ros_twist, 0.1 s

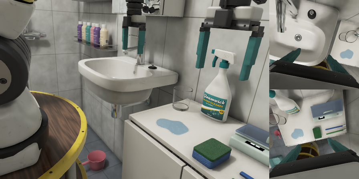R 548 -302 253, 0 0 -100, 0 -100 0, 110. L 603 165 229, 0 0 -100, 0 -100 0, 110. Camera 90 -564 359, 56 75 -34, 81 -58 6

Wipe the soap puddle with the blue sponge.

right_twist: {linear: {x: -0.003, y: -0.006, z: 0.003}, angular: {x: 0.00, y: 0.00, z: 0.00}}
right_gripper: {position: 0.110}
left_twist: {linear: {x: -0.003, y: -0.005, z: 0.003}, angular: {x: 0.00, y: 0.00, z: 0.00}}
left_gripper: {position: 0.110}
